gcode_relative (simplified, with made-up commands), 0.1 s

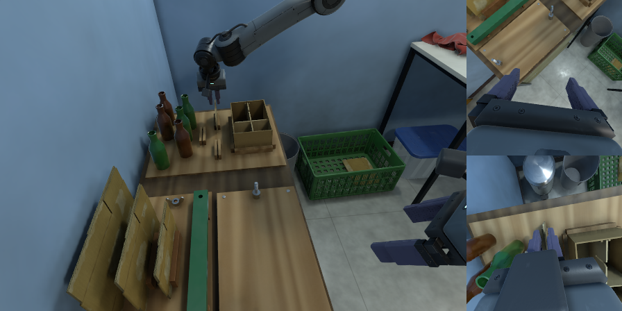R 368 -571 86, -15 -27 -95, -86 50 0, 16. L 445 144 214, 10 -55 -83, -99 -10 -5, 94. Base. Camera 759 192 593, -37 -63 -68, -83 56 -7

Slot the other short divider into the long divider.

T1 G91 G1 X0.2 Y0.6 Z-5.7
